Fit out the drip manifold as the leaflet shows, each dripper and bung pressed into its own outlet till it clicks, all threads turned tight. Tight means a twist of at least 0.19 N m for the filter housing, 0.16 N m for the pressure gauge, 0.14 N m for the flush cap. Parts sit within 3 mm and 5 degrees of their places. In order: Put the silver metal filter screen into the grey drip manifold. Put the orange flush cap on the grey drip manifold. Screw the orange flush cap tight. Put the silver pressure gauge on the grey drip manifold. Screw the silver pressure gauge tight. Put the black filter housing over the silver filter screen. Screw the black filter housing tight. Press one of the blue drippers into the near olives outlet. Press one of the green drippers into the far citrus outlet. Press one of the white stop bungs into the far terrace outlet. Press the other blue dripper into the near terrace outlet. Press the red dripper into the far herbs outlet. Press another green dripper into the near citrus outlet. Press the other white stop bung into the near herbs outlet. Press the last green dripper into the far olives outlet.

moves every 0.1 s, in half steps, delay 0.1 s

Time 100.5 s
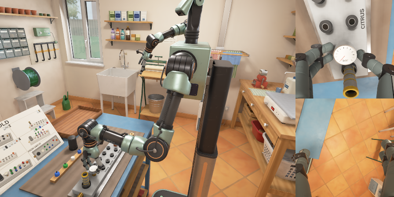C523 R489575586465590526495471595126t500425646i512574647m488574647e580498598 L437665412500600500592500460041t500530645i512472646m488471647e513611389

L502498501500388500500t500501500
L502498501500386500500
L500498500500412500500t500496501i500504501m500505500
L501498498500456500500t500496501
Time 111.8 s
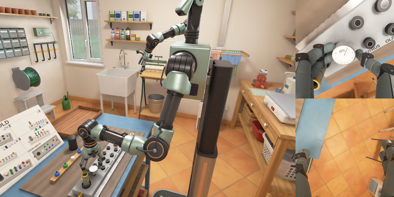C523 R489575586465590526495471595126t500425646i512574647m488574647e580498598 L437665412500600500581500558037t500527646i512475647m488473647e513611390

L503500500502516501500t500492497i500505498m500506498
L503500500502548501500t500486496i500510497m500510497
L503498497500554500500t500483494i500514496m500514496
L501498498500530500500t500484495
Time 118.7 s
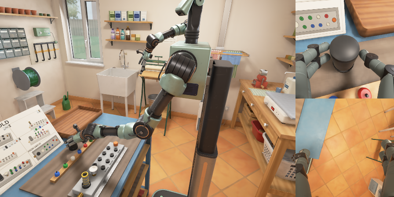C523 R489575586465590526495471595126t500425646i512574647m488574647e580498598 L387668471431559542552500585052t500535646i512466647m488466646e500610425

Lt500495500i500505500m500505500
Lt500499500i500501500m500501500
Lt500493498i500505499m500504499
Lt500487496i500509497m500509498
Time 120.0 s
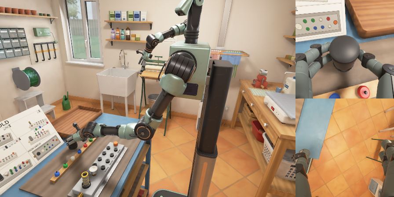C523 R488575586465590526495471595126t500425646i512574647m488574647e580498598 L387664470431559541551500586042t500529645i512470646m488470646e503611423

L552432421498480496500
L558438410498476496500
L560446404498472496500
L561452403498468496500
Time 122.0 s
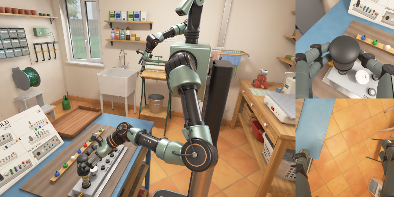C523 R489575586465590526495471595126t500425646i512574647m488574647e580498598 L433638397420559488485500599042t500529645i512470646m488470646e544592357

L500504500502500488500
L500512500
L503522500
L503532500
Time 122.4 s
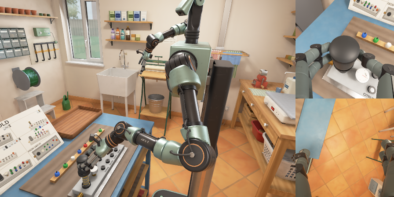C523 R489575586465590526495470595126t500425646i512574647m488574647e580498598 L433639397423563489485500599042t500529645i512470646m488470646e542592357

L504540501
L503544500
L503544500
L501540498
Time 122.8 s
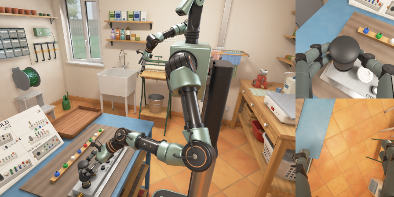C523 R489575586465590526495471595126t500425646i512574647m488574647e580498598 L433648397423563488485500599042t500529645i512470646m488470646e546598364

L501532498
L503524500
L503516500
L504510498
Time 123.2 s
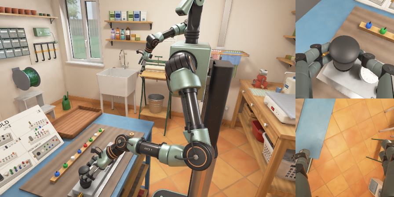C523 R489575586465590526495471595126t500425646i512574647m488574647e580498598 L433655397423563489485500599042t500529645i512470646m488470646e548602370

L501504498
hold
hold
Lt500492498i500507499m500507499
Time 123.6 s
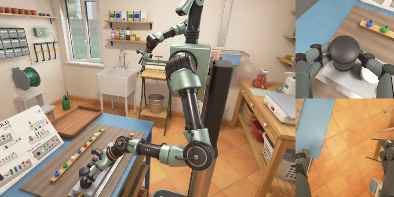C523 R489575586465590526495471595126t500425646i512574647m488574647e580498598 L433657397423562489485500599042t500529645i512470646m488470646e549602371

Lt500499500i500501500m500501500
Lt500502500i500499500m500498500
Lt500503500i500497500m500497500
Lt500503500i500496500m500496500
Lt500507500i500494500m500494500
Lt500506500m500496500
hold
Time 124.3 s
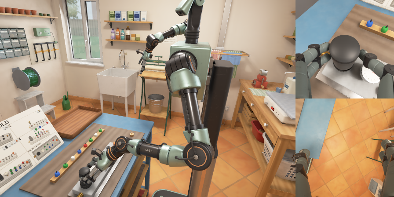C523 R489575586465590526495471595126t500425646i512574647m488574647e580498598 L433657397423563489485500599052t500534645i512466647m488465646e549602371

hold
hold
L501498498500498490500
L500494497503498474500
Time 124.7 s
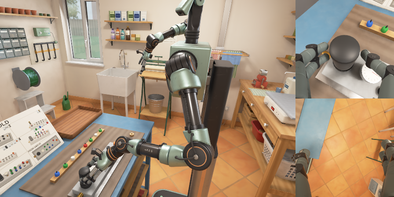C523 R489575586465590526495471595126t500425646i512574647m488574647e580498598 L433657397423563488485500599058t500538645i512463647m488463646e549602371

L497492497507500459500
L494490498509502448500
L494490498510500441500
L494490498511500436500
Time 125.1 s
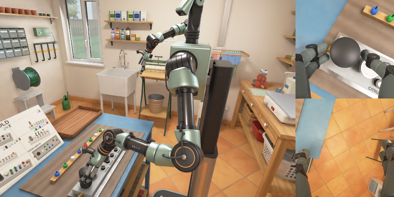C523 R489575586465590526495471595126t500425646i512574647m488574647e580498598 L433656396447584492485500599058t500538645i512463647m488463646e537600365

L494492501509500438500
L494490501508500442500
L497492500508500452500t500498500i500502500m500502500
L500492500506500464500t500492499i500506499m500506499
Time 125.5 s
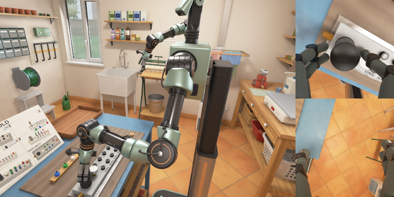C523 R488575586465590526495470595126t500425646i512574647m488574647e580498598 L432655396487599498485500599058t500538645i512463647m488463646e516601369

L503496500504500480500t500497500i500502500m500502500
L503498500501500493500t500491499i500507499m500507499
Lt500503501i500499501m500498501
L503498497500500500500
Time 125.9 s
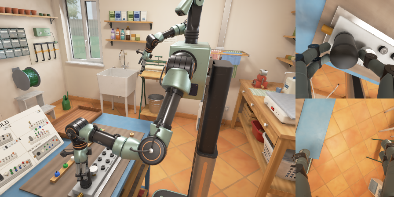C523 R489575586465590526495471595126t500425646i512574647m488574647e580498598 L432655397500600500485500599046t500531645i512468646m488468646e508601374

hold
Lt500502500
Lt500496499i500503499m500503499
L500498500t500490498i500508498m500508498
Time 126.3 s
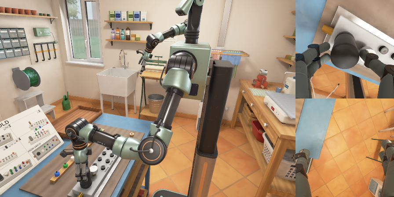C523 R489575586465590526495471595126t500425646i512574647m488574647e580498598 L432654396500600500485500599054t500536646i512466647m488465647e508601374

Lt500495500i500505500m500505500
Lt500500501i500504501m500504501
Lt500498500i500501500m500500501
Lt500490498i500506499m500506499
L503498500500524500500t500483495i500511497m500511497
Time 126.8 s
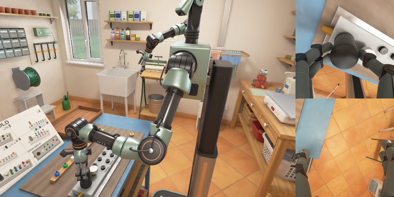C523 R489575586465590526495471595126t500425646i512574647m488574647e580498598 L432654396500600500485500599044t500532646i512471647m488470647e508601374

L503498500500568500500t500481494i500513496m500513496
L504498498502602501500t500481494i500515496m500514496
L503498497502612501500
L503498497500612500500
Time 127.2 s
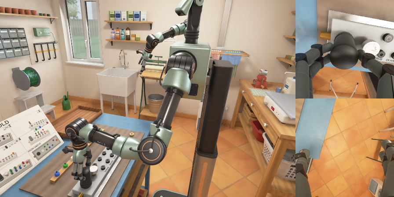C523 R488575586465590526495471595126t500425646i512574647m488574647e580498598 L432655396500600500527500596040t500529645i512472646m488472646e508601373

L503498497499612502500
L503498497500614500500
L503498497500614500500
L503498497500614500500
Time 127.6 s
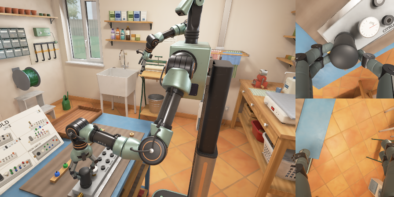C523 R489575586465590526495471595126t500425646i512574647m488574647e580498598 L432655396500600500589500545040t500529645i512472646m488472646e508601373

L503498497500612500500
L503498497500612500500
L501498498500612500500
L501498498500614500500
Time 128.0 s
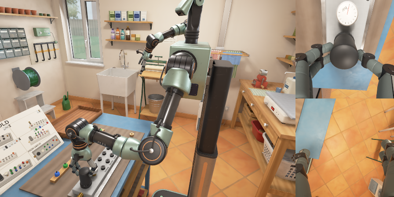C523 R489575586465590526495471595126t500425646i512574647m488574647e580498598 L432655396500600500594500466040t500529645i512472646m488472646e508601373

L500498497500612500500
L500498497502614501500
L501498498502614501500
L501498498499614502500
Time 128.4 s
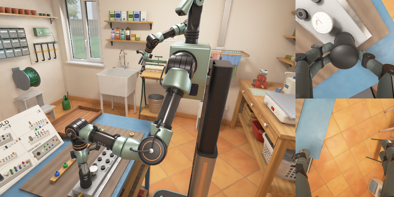C523 R489575586465590526495471595126t500425646i512574647m488574647e580498598 L432655396500600500538500407040t500529645i512472646m488472646e508601373

L501498498499614502500
L501498498500614500500
L501498498500614500500
L500498500500614500500
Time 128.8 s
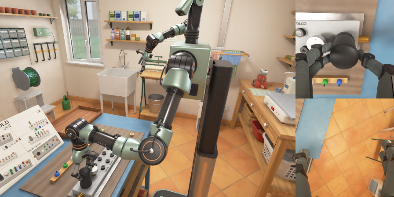C523 R489575586465590526495471595126t500425646i512574647m488574647e580498598 L432655396500600500458500409040t500529645i512472646m488472646e508601373

L500498500500614500500
L501498498500614500500
L503498500500614500500
L503498500500588500500t500491498i500507499m500507499
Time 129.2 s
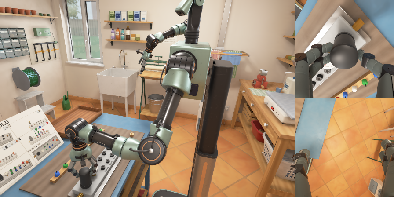C523 R489575586465590526495471595126t500425646i512574647m488574647e580498598 L432655396500600500404500470040t500529645i512472646m488472646e508601374

L503498500500544500500t500499500i500500501m500500501
L503498500502488501500t500501500i500499500m500499500
L501498498500432500500t500502500i500498500m500498500
L503498497500398500500m500499499
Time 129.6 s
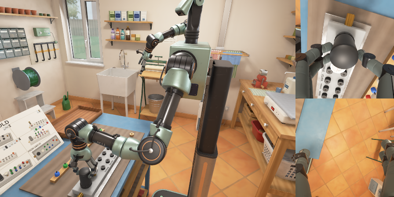C523 R489575586465590526495471595126t500425646i512574647m488574647e580498598 L432655396500600500400500503043t500531645i512471647m488470647e508601374

L503498500500386500500
L503500500500388500500
L503500500500388500500
L503498497500386500500
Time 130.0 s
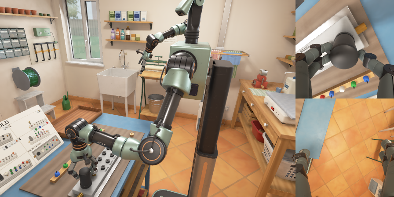C523 R489575586465590526495471595126t500425646i512574647m488574647e580498598 L432655396500600500427500432046t500532645i512469647m488469646e508601374

L503498497500386500500
L503498500500388500500
L503498500500388500500
L503498500500386500500
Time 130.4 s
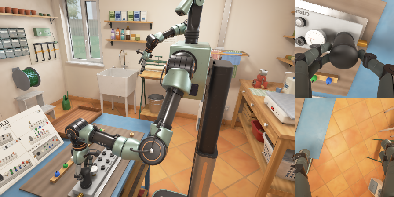C523 R489575586465590526495471595126t500425646i512574647m488574647e580498598 L432655396500600500500500400046t500532645i512469647m488469646e508601373

L503498500500386500500
L503498500500384500500
L503498500500384500500
L503498500500386500500
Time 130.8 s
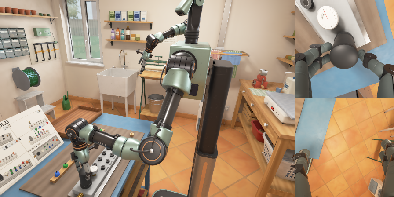C523 R489575586465590526495471595126t500425646i512574647m488574647e580498598 L432655396500600500574500433046t500532645i512469647m488469646e508601373

L502498501502386501500
L502498501502384501500
L501498498500384500500
L501498498500388500500
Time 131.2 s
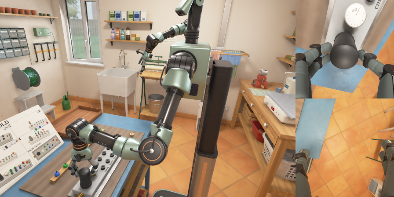C523 R489575586465590526495471595126t500425646i512574647m488574647e580498598 L432655396500600500599500510046t500532645i512469647m488469646e509601373

L502498501500386500500
L502498501500388500500
L500498500500384500500
L501500498500384500500
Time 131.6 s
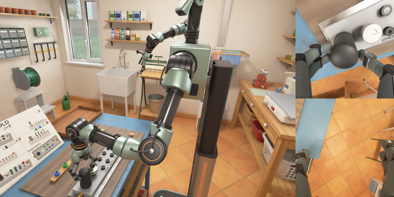C523 R489575586465590526495471595126t500425646i512574647m488574647e580498598 L432655396500600500561500579046t500532645i512469647m488469646e508602374

L501498498500386500500
L501498498500386500500
L501498498500388500500
L501500498500388500500
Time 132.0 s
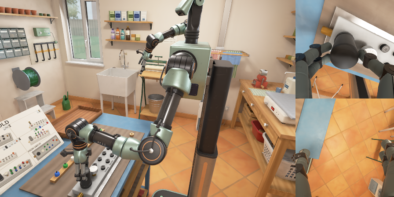C523 R489575586465590526495471595126t500425646i512574647m488574647e580498598 L432655396500600500481500598046t500532645i512469647m488469646e508602374

L501498498500386500500
L501498498500410500500t500501500i500505500m500504501
L501498498500454500500
Li500501500
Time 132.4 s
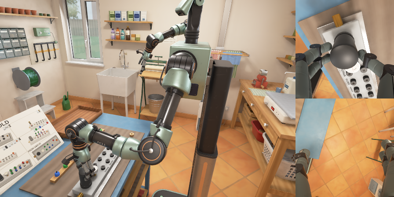C523 R489575586465590526495471595126t500425646i512574647m488574647e580498598 L432655396500600500418500558046t500532645i512470647m488469646e508602374

Lt500493499i500504499m500504499
Lt500486497i500509497m500509497
Lt500481495i500514496m500513496
hold
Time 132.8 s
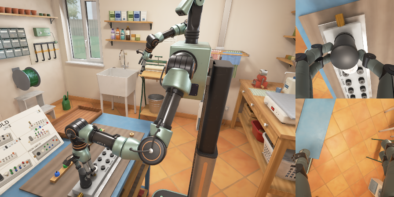C523 R489575586465590526495471595126t500425646i512574647m488574647e580498598 L432655396500600500415500553042t500530645i512472646m488471646e508602374

Lt500482495i500515496m500515496
L503498500500506500500
L504498501500546500500
L504498501500588500500
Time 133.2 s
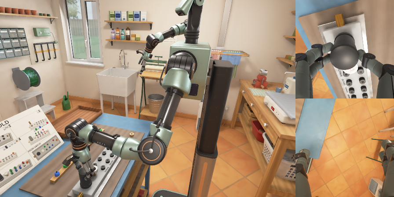C523 R489575586465590526495470595126t500425646i512574647m488574647e580498598 L432655396500600500418500557041t500530645i512472646m488471646e508602374

L504498501500610500500
L504498501500612500500
L504498501500616500500
L506498499500614500500
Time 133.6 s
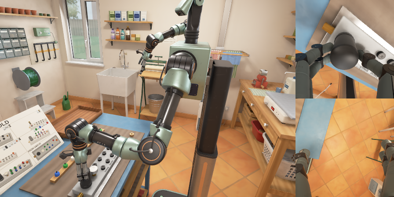C523 R488575586465590526495471595126t500425646i512574647m488574647e580498598 L432655396500600500483500599041t500530645i512472646m488471646e508602374

L506498499502612501500
L504498498500616500500
L504498498500616500500
L505498497500612500500
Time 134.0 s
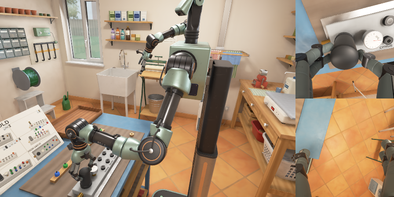C523 R489575586465590526495471595126t500425646i512574647m488574647e580498598 L432655397500600500561500579041t500530645i512472646m488471646e508602374

L504498495500616500500
L504498495500614500500
L504498495500614500500
L504498495499614502500
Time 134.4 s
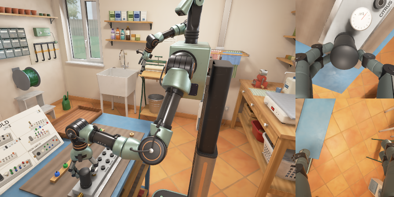C523 R489575586465590526495471595126t500425646i512574647m488574647e580498598 L432655397500600500600500508041t500530645i512472646m488471646e508602374

L501498496499614502500
L501498496500616500500
L501498496500616500500
L501498496500614500500
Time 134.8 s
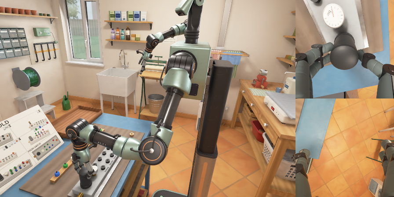C523 R489575586465590526495471595126t500425646i512574647m488574647e580498598 L432655396500600500573500432041t500530645i512472646m488471646e509602374

L498498496500614500500
L498498496500616500500
L500498497500614503500
L500498497500614503500
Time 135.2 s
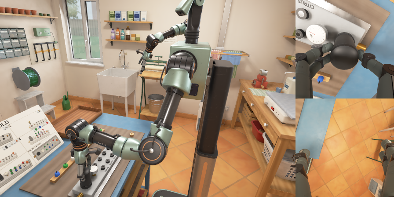C523 R489575586465590526495471595126t500425646i512574647m488574647e580498598 L432656396500600500498500400041t500530645i512472646m488471646e508602374

L498498499500614500500
L498498499500614500500
L500498500500614500500
L500498500499614502500
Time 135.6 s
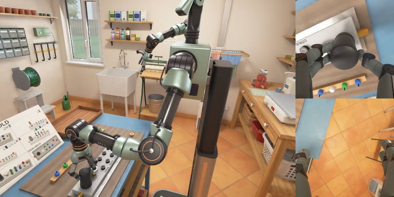C523 R489575586465590526495471595126t500425646i512574647m488574647e580498598 L432656396500600500425500434041t500530645i512472646m488471646e508602374

L500498500500614500500
L502498501502608501500t500486497i500511498m500511498
L502498501502568501500t500495499i500504499m500504499
L502498501500516500500t500501500i500499500m500499500
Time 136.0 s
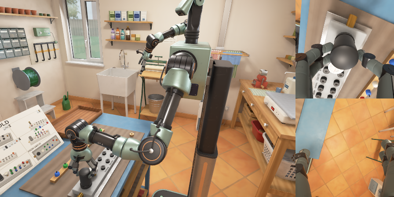C523 R489575586465590526495470595126t500425646i512574647m488574647e580498598 L432656396500600500400500505041t500530645i512472646m488471646e508602374

L502498501500458500500t500502500i500498500m500498500
L503498500500414500500
L501498498500390500500
L503498497500386500500
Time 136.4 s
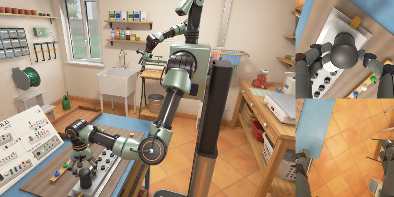C523 R489575586465590526495471595126t500425646i512574647m488574647e580498598 L432656396500600500405500468046t500532645i512470646m488469646e508602374

L503498497500386500500
L503498500500388500500
L503498500500388500500
L503498500500384500500
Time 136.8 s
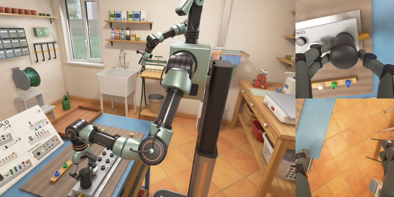C523 R489575586465590526495471595126t500425646i512574647m488574647e580498598 L432656396500600500459500409046t500532645i512470646m488469646e508602374

L501500498500384500500
L501500498500384500500
L503498500500386500500
L504498498500384500500
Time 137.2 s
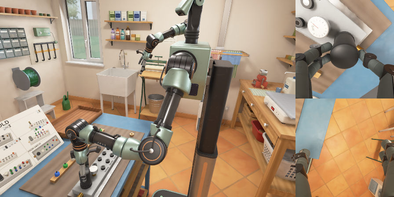C523 R489575586465590526495471595126t500425646i512574647m488574647e580498598 L432656396500600500541500409046t500532645i512469646m488469646e508602374

L504498498502388501500
L503498500502388501500t500499500
L503498500500384500500
L502498501500388500500
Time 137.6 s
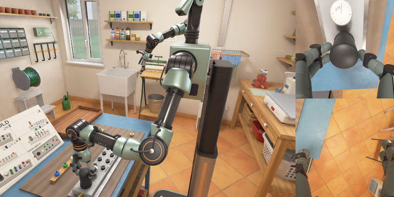C523 R489575586465590526495471595126t500425646i512574647m488574647e580498598 L432656396500600500595500468046t500532645i512469646m488469646e509601373

L502498501500384500500
L500498500500388500500
L501498498500388500500
L503498500502388501500
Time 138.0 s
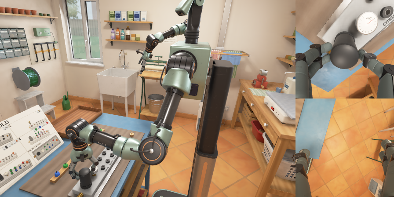C523 R489575586465590526495471595126t500425646i512574647m488574647e580498598 L432656396500600500587500549046t500532645i512469646m488469646e508602374

L503498500502386501500
L500500500500386500500
L500498500500386500500
L500498500500388500500
